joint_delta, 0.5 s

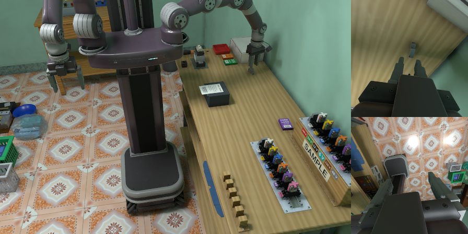R joints 20 -5 30 122 0 34 -20, 303 -277 325, 0 0 -100, 0 -100 0, 94. L joints 109 74 10 59 0 37 88, -104 671 75, 0 0 -100, -28 96 0, 30. Torso joints 842. Base. Camera 1335 3 985, -75 10 -65, 16 99 -3

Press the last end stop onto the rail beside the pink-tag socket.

R500499500501500500499500 B480500500
